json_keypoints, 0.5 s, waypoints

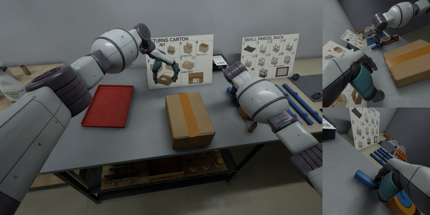R 771 -534 94, 1 -1 -100, 21 -98 1, 17, tips 22 36 154, 29 74 155, 5 72 151. L 843 -121 216, -21 0 -98, -9 100 2, 75, tips 21 -10 153, 30 -105 154, 6 -106 154. Base. Head -8 49. Camera 175 -10 755, 66 -9 -75, -13 -99 0
{"right": {"points": [769.8, -532.7, 213.5, 767.3, -515.4, 93.4, 775.2, -551.6, 93.7], "thumb": [21.9, 35.7, 153.6], "index": [29.2, 74.4, 154.9], "middle": [5.2, 71.8, 151.4]}, "left": {"points": [867.3, -121.0, 333.5, 838.4, -73.7, 217.0, 846.8, -168.2, 215.1], "thumb": [21.4, -10.1, 153.3], "index": [30.0, -105.4, 154.4], "middle": [5.9, -105.6, 154.2]}, "base": [0.0, 0.0, 0.000], "head": [-0.131, 0.847]}

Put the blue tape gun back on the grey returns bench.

{"right": {"points": [769.6, -533.0, 214.1, 765.1, -505.3, 93.9, 777.6, -561.9, 94.3], "thumb": [20.9, 25.8, 153.2], "index": [29.3, 86.9, 154.9], "middle": [5.2, 86.0, 153.6]}, "left": {"points": [867.3, -121.2, 333.5, 838.5, -74.0, 217.0, 846.8, -168.3, 215.2], "thumb": [21.2, -10.1, 153.3], "index": [29.9, -105.6, 154.3]}}
